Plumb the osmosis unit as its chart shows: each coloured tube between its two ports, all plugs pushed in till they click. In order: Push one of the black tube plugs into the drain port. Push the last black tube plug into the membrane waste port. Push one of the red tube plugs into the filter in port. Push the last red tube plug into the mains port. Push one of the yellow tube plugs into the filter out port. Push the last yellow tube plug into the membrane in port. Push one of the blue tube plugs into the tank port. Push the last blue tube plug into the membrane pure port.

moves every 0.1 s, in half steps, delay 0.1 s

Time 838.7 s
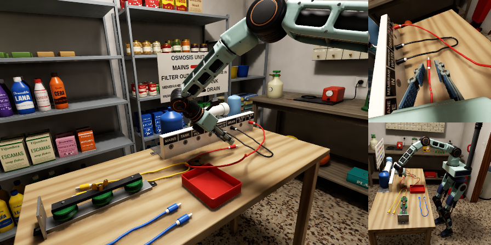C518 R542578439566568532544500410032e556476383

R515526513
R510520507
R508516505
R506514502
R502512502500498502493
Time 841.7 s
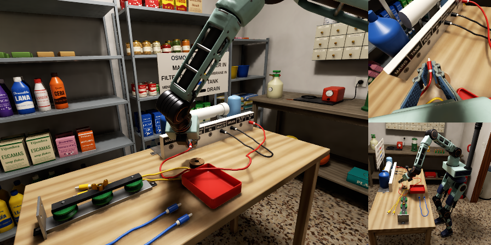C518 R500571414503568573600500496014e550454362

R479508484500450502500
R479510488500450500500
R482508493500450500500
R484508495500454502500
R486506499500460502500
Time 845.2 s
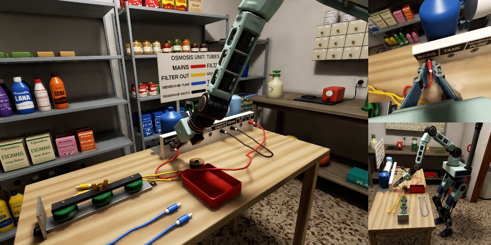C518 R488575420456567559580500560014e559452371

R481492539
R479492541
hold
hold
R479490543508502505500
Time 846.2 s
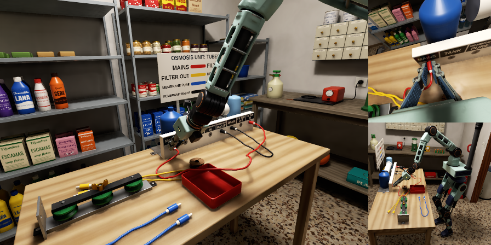C518 R487575421456570557580501560014e560451371

hold
R490494521508502503500
R496498506
R500498500506500502500
R502498498
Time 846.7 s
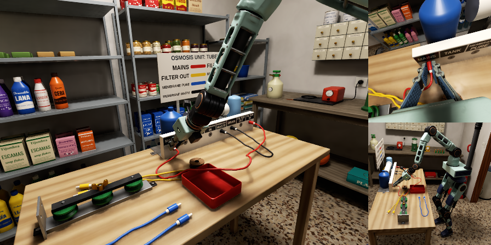C518 R487575421457568559581500559014e559451371

R504498498
hold
hold
R502496496500500500518
hold
R504494494
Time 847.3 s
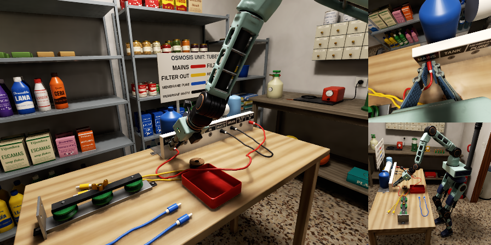C518 R487574421456568559580501559018e560451370

R502492494
R503480486
R502466476500496498500
R489460463494482494500
R471462456487468489500
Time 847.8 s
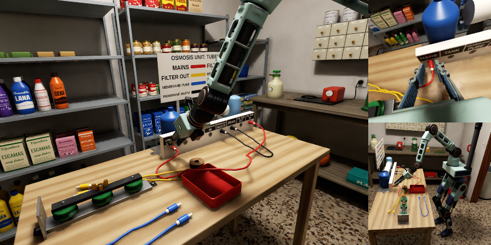C518 R487569416455569557579500562032e562444367

R457472453483460485500
R445484452485456485500
R431494449489452485500
R423500448493452487500
R412504442495452492500
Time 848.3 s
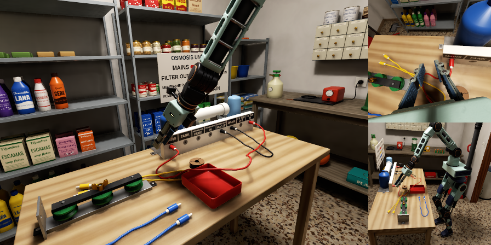C518 R473563403448581528548500588032e558441357

R408508443496452494505
R404510443498452500500e467548518
R408512445500454506500
R411514450499452512500
R415516452499452516500
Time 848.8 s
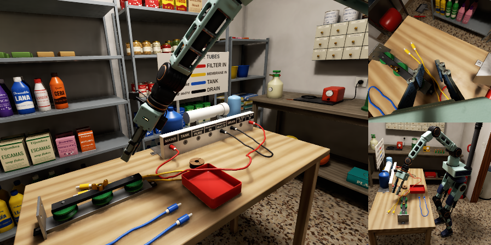C518 R446567386443582499500501600037e549455361

R425516459499454520500
R438516466496458524500
R450516472492462524500
R461518481492466522500
R473522486493476518500
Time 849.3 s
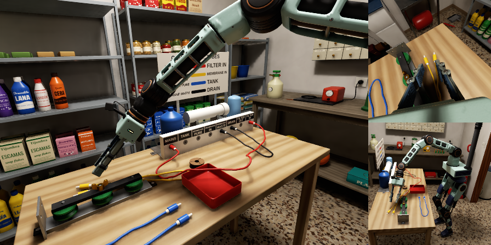C518 R431571377435572475464500593037e547477375

R483526491495486512500
R490522495
R496516498
R498508500
hold
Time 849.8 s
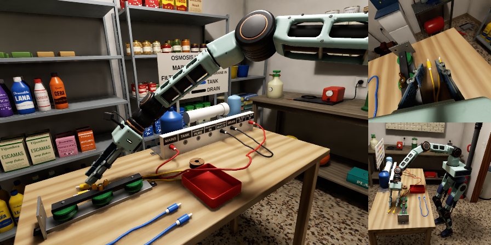C518 R427577375434567466455500589037e547486377

hold
hold
R493512489500498498490
R483524481502498496500
R483530481
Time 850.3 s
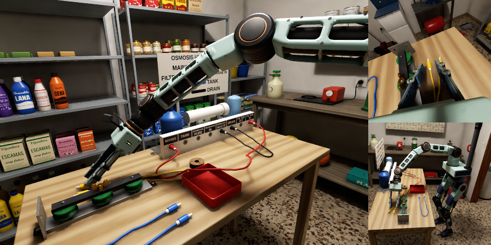C518 R425580372435568466454500589027e544489374

R489524489500500498500
R494518498
R494512498
hold
hold
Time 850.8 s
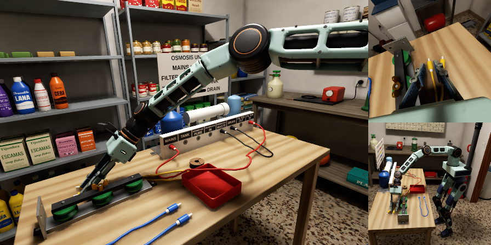C518 R424584371436569466454501589027e542493372

R500500502
hold
hold
R498504500
R496508498
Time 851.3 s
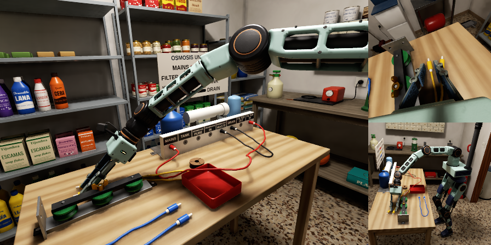C518 R423584371435568466454500589027e542494372

R496512498
R498512498
R498510498
R500500500
R500500498
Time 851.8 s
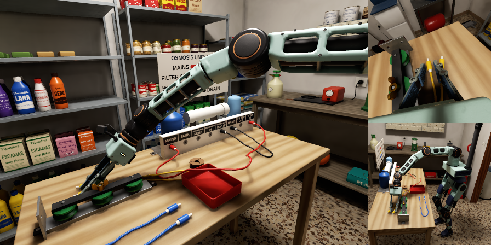C518 R423585371435568466454500589027e541495372

hold
hold
hold
hold
R500500500500500500473
hold
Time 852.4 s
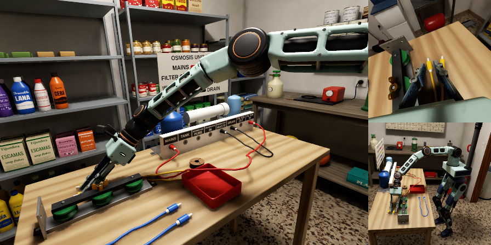C518 R423585371435568466454500589026e541495372

hold
hold
hold
hold
hold
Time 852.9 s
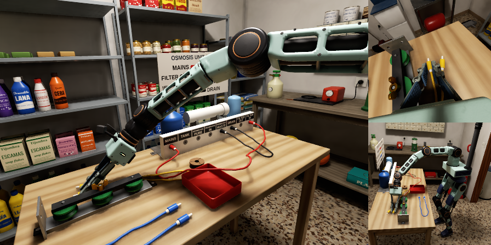C518 R423585371435568466454500589014e541495372

hold
R502474506
R505444512
R512414525
R520400533
